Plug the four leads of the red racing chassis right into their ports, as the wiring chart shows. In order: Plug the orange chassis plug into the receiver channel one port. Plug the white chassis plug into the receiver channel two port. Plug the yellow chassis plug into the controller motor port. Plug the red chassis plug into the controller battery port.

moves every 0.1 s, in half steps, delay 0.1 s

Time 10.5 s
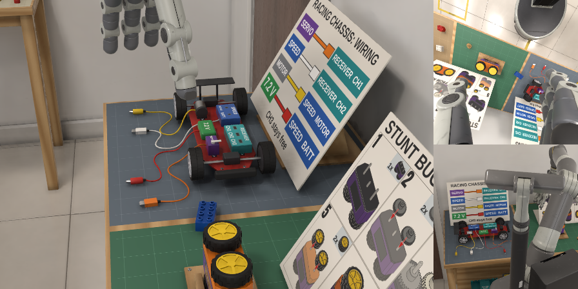C529 R477571438500600500454500589152t500408676i530590678m500590678r470590678e380487445

hold
Ri500503499r500503499
Ri500513494r500513494
Ri500520490r500520490
Ri500528483r500528483
Ri500522485r500522485
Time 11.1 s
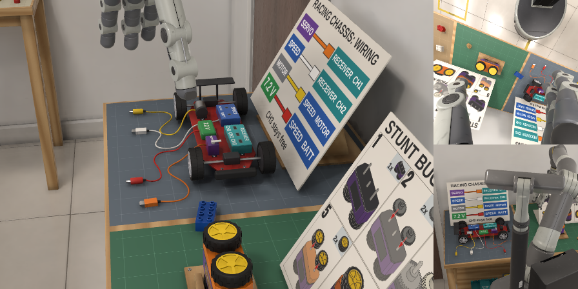C529 R477571438500600500454500589152t500408676i530605671m500590678r470605671e380487445

Ri500512491r500512491
Ri500506494r500506494
hold
Rt500501500m500499500
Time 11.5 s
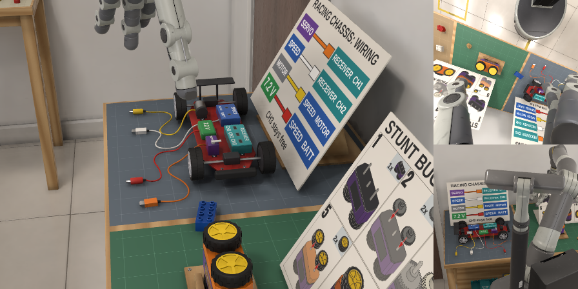C529 R477571438500600500454500589152t500407676i530622660m500590678r470622660e380487445

R501506507500504500500t500509500m500491500
R501514518500510500500t500512500m500488500
R503530537500522500500t500511500m500489500
R505546557500534500500t500509499m500490499
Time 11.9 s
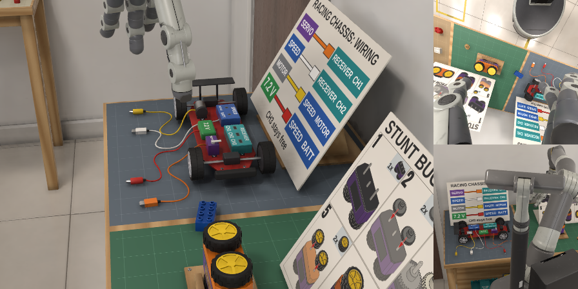C529 R478573441500600500459500591140t500417677i530619662m500580679r470619662e380487445

R506560575500544500500t500508499m500489499
R507570587500550500500t500507500m500489500
R507576593500554500500t500506500m500488500
R507578593501556498500t500507500m500488500
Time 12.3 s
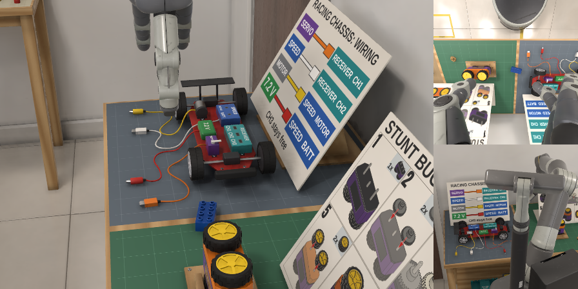C529 R479587458499600500494500600118t500426676i530619662m500567678r470619662e385488449

R507574591501554498500t500508500m500488500
R506570588501552498500t500508500m500488500
R505562577501544498500t500509499m500488498
R504548559501534498500t500509499m500488493
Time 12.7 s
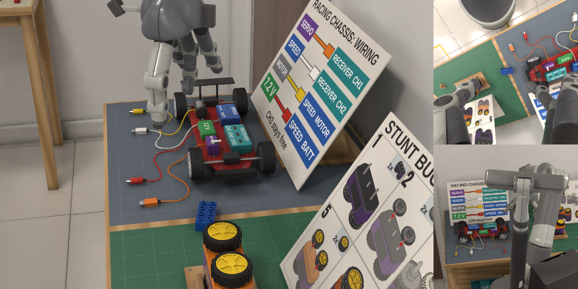C529 R481604478499600500535500594095t500434676i530619662m500552678r470619662e393492455

R503530537501522498500t500509500m500488488
R503514519501510498500t500510500m500487484
R501506507500504500500t500510500m500489488
Rt500510499m500490494
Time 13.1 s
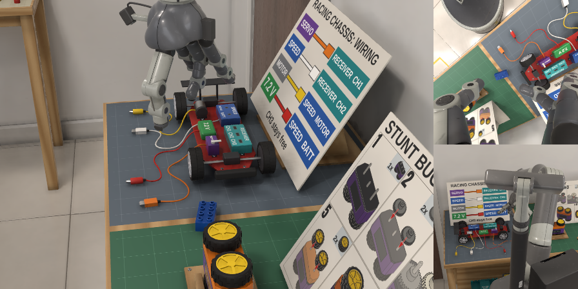C529 R481610485500600500548500588068t500444676i530619662m500535663r470619662e398494459

Rt500512491m500490498
Rt500512487m500490500
Rt500512484m500495500
Rt500511488m500496500
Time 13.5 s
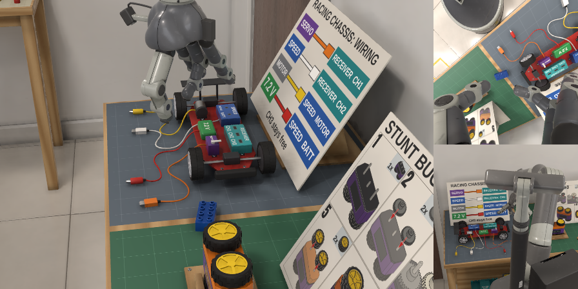C529 R481610485500600500549500587045t500457669i530619662m500525660r470619662e398494459

Rt500509494
Rt500507498
Rt500506500
Rt500506501
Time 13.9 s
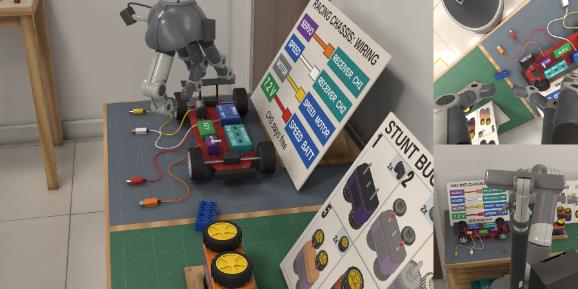C529 R481610485500600500548500588028t500470657i530619662m500521660r470619662e398494459

R497502501501506498500t500506501e498500495
R496506500501516498500e497498497
R494512499498536495500t500500499m500498499r500505495
R490520502496556494500t500503498i500503498m500493497r500503498
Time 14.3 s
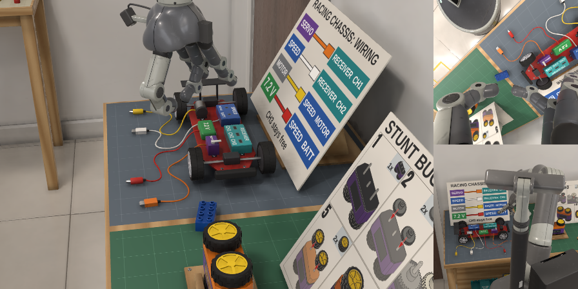C529 R481611485501600500557500582022t500475658i530619662m500521660r470619662e398494459

R487526505496568494500t500501499i500505495m500498499r500505495
R486528502494574493500t500504499i500502498m500495498r500503498
R486528502493578492500t500501501i500504496m500504502r500504496
R485530504490580493500
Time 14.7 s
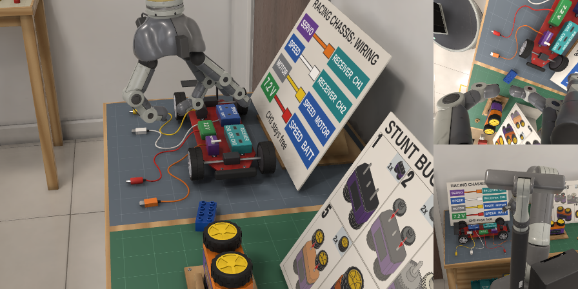C529 R478617485504600494591499541016t500477657i530622659m500516658r470622659e397492465

R485530504489582495500r500502498e510506535
R485532504491586496500
R486532502490590498500
R486534502487590501500
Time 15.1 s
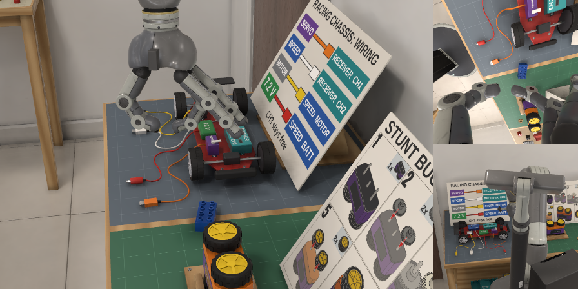C529 R475624486500599485597496477020t500477658i530625657m500520660r470625657e399493474

R486536502488588503500
R488544503489586504500
R487554501491582505500
R487566501493572506500e549548509
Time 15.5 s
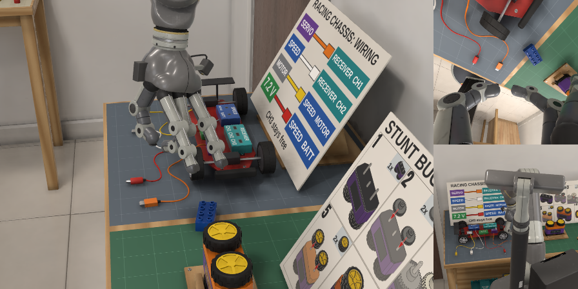C529 R471633486485597481560493420020t500477658i530625656m500520660r470625657e407500482

R488574501495560506500
R491570500496546505500
R493558501498532504500
R496538500500518500500
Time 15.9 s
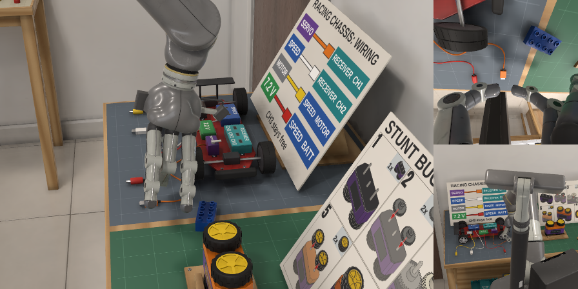C529 R469648487473595485522491403020t500477658i530625656m500520660r470625657e418511484

R498520499
R498506499
R500500500500500500500
R500500500
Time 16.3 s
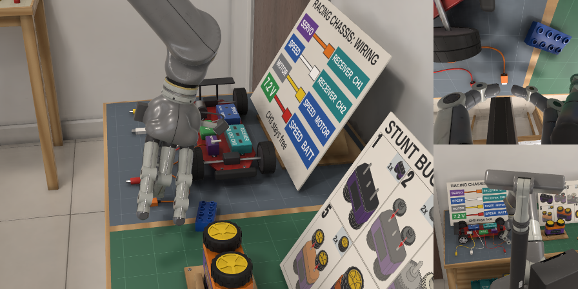C529 R468652487473595487517491402020t500477658i530625656m500520660r470625657e420514484

R500500500
hold
hold
hold
R500504500502498496500
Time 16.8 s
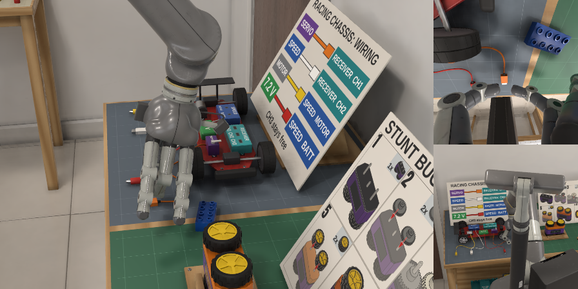C529 R468652487473595487516491402020t500477658i530625656m500520660r470625657e420514484

R502510501501494492500
R502518501501492487500
R501526503501492487500
R502526501502494490500
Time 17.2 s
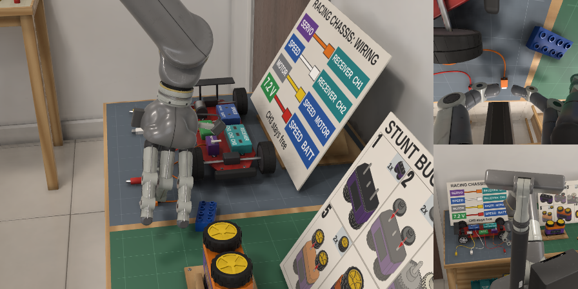C529 R469655487480597487520491402020t500477658i530625656m500520660r470625657e420513484

R502522501502496495500
R500516500
R498510499
hold
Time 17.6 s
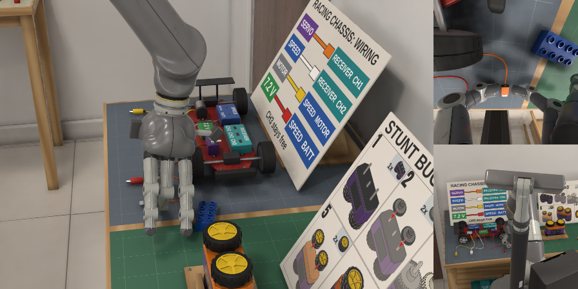C529 R469660487483598488523492403020t500477658i530625656m500520660r470625657e420515484

hold
Rt500505500m500496500
Rt500506500m500495500
hold
Rt500504500m500495500
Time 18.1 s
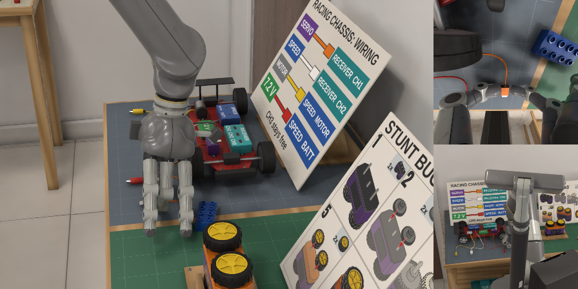C529 R469660487483598488523492403014t500480658i530625656m500518660r470625657e420515484

Rt500503500m500495500
Rt500498500m500500501
Rt500500499i500498502m500497498r500499502
R500502500t500501498i500495505m500496497r500495505
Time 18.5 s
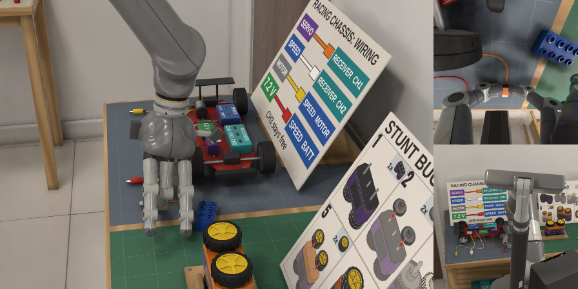C529 R469660487483598488523492403009t500483658i530625656m500515661r470625657e420515484

Ri500493506r500493506
Rt500503499i500493506m500495498r500493506
Rt500504499i500493506m500494498r500494505
Rt500504498i500492506m500493497r500492506
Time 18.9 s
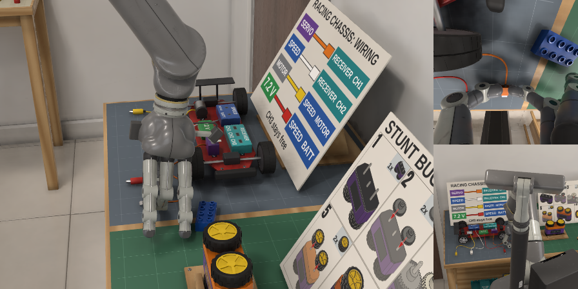C529 R469660487483598488523492403009t500482657i530619662m500514660r470619662e421515484

Rt500505498i500492506
Rm500491496
R500498500t500506497i500496502m500491495r500497502
R500492500i500499500m500490495r500497502
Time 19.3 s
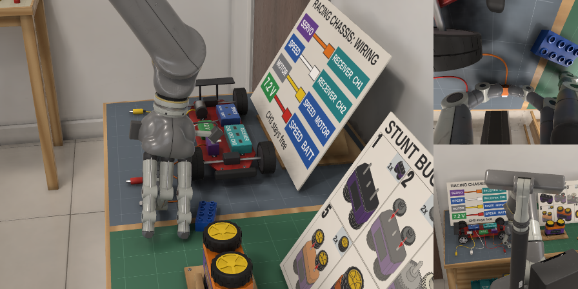C529 R469660487483598488523492403009t500482658i530610669m500514660r470611668e420515484

R500482500t500507496i500499500m500489494
R500472500500498500500i500496502m500488494r500498501
R500462500501492498500t500508496i500494504m500487493r500498501
R501452503501484498500i500493504r500497502
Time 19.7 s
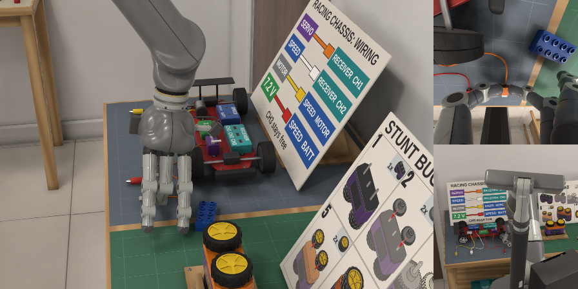C529 R469656487483598488523492403009t500482658i530607670m500514660r470608670e419512484

R500448504502466496500t500509495i500494503m500486492r500496502e468462488
R499452508505448494500m500485492r500495503
R500458509509430491500i500496502
R500468509510416492500i500496502r500496502
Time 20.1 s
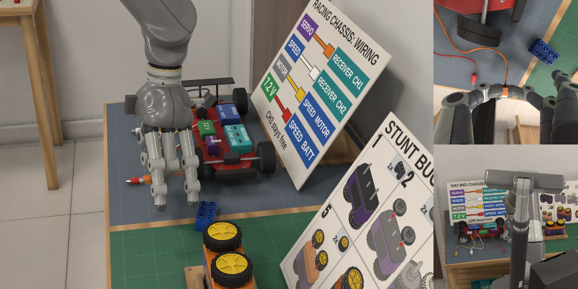C529 R469646488491599486547492412009t500482658i530600674m500514660r470604672e411504482

R501476512512412492500
R501484512513412495500
R502488510514412498500i500498501r500497501
R504492511515414500500e498504427
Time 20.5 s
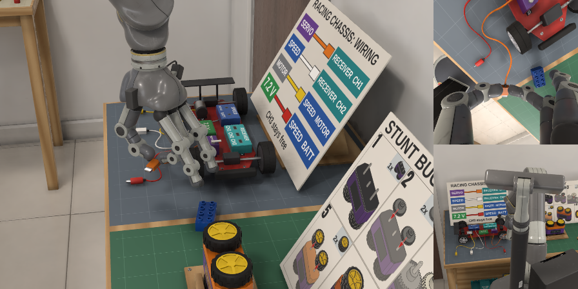C529 R470640491504600494592494460008t500482658i530596676m500514660r470600674e405497474

R504494511516418503500r500497501
R507494510515420505500r500497501
R506494511515420507500
R506494511512420508500
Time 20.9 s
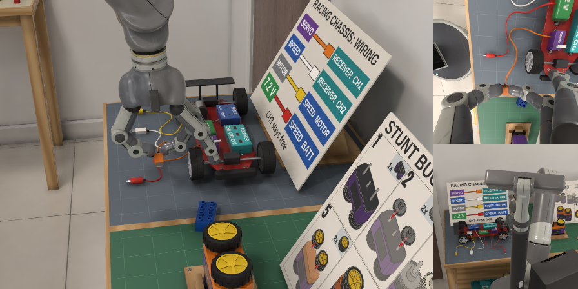C529 R471638493502600507597496524008t500482658i530595676m500514660r470596676e405500459

R508496512511418509500
R506496516509416513500
R509502519507414514500e546556486
R510510526504412515500
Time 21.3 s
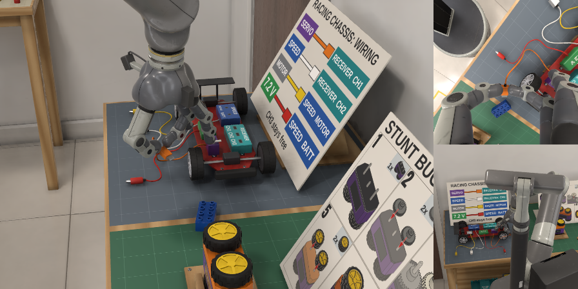C529 R472637496488598513563498577008t500482658i530595676m500514660r470595676e411508450

R510520531502416514500
R509526535501426513500
R507524529498440510500
R506516520498458505500
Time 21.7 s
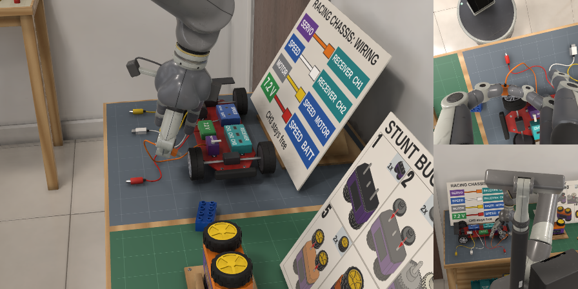C529 R473640502472596502505499600008t500482658i530595676m500514660r470595676e423521455

R503508512498478504500
R500504504499492502500
hold
R500500500
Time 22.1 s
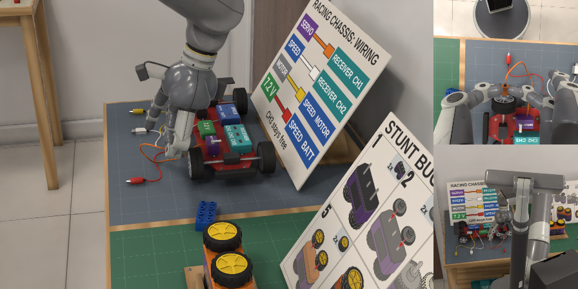C529 R474643505469595495484500599008t500482658i530595676m500514660r470595676e427525461

hold
R502500501
R506498501499500502500
R511496500
R514492502
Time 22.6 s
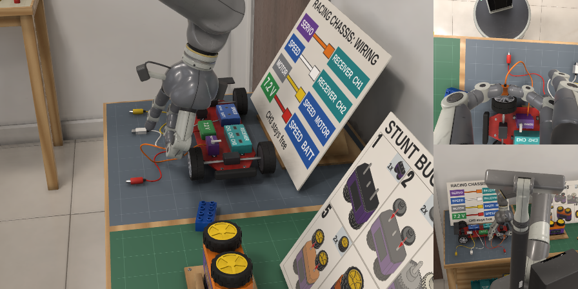C529 R475643505469595495484500599008t500482658i530595676m500514660r470595676e427526461

R514490502501500498500
R510488502501500492500
R510488502502500486500
R508488501503500484500
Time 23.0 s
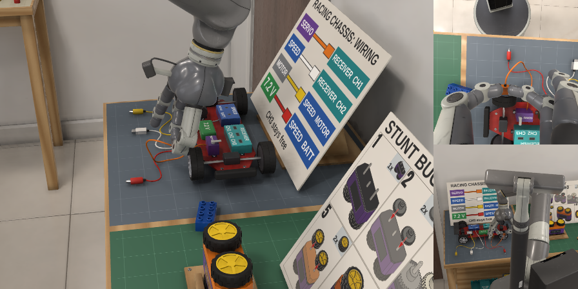C529 R478641506470595495484500599008t500482658i530595676m500514660r470595676e427525462

R508490501503500484500
R511490500503500484500
R511490500503500484500e485482485
R510492502503500484500
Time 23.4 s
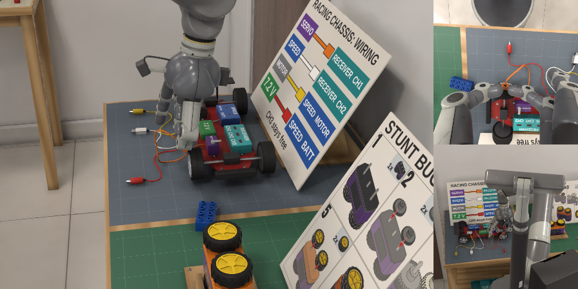C529 R480639506483598497484500599008t500482658i530595676m500514660r470595676e423520459

R511494500503500484500
R512494503503500484500
R510496502504500486500
R508496501502500490500
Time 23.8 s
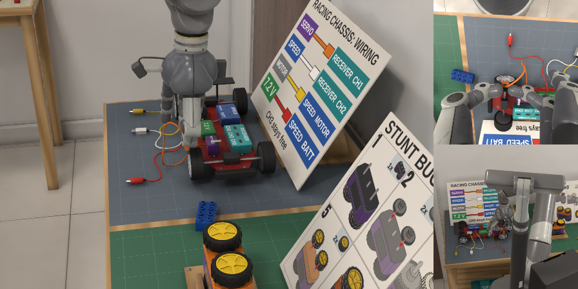C529 R483637507495600499484500599008t500482658i530595676m500514660r470595676e420516457

R504496500501500494500
R500496500
R501490503
R506484511
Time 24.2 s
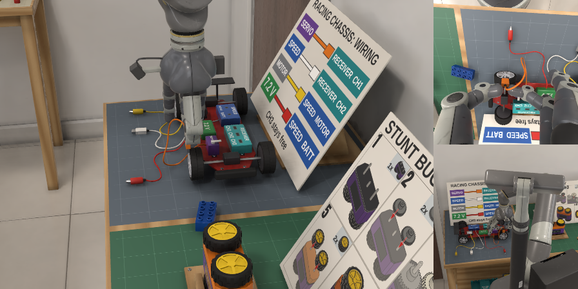C529 R484636507500600500484500599008t500482658i530595676m500514660r470595676e418514456

R515480524
R528482541
R543486556
R554492570
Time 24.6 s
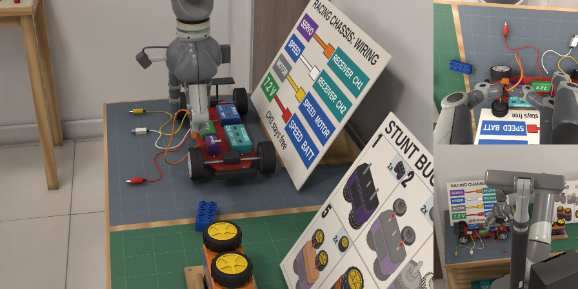C529 R488632512500600500484500599008t500482658i530595676m500514660r470595676e419514460

R560496575
R558500576e537554560
R551504567
R541508551
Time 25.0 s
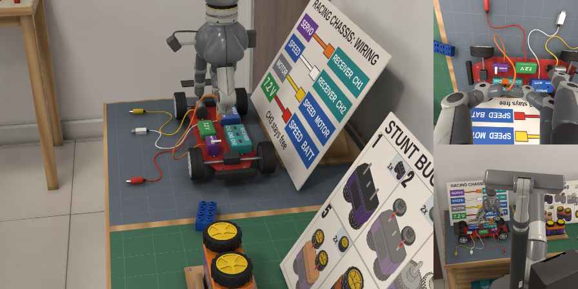C529 R500631528499600500484500599008t500482658i530595676m500514660r470595676e428525473

R528512535
R515514520
R506516507
R502514501
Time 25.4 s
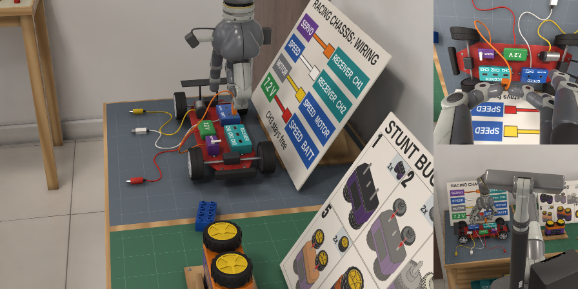C529 R507634537499600500484500599008t500482658i530595676m500514660r470595676e431533482

R500510500
R500506500501500498500
hold
hold
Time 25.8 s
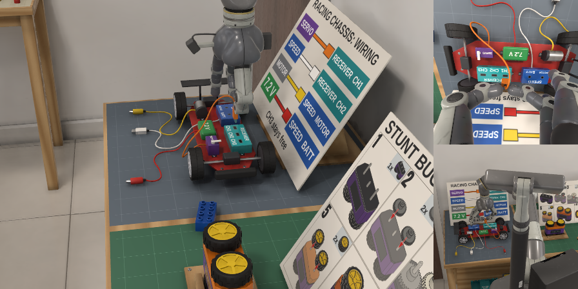C529 R507636537500600500484500599008t500482658i530595676m500514660r470595676e432534482

hold
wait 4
R500504500
R500506500
R498508499
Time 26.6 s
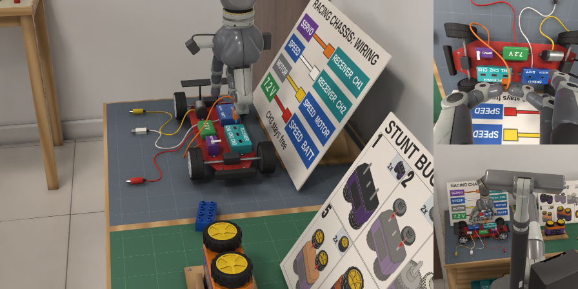C529 R507637537501600500484500599008t500482658i530595676m500514660r470595676e432534482

R497510501
R500510500
R500510500
R500510500
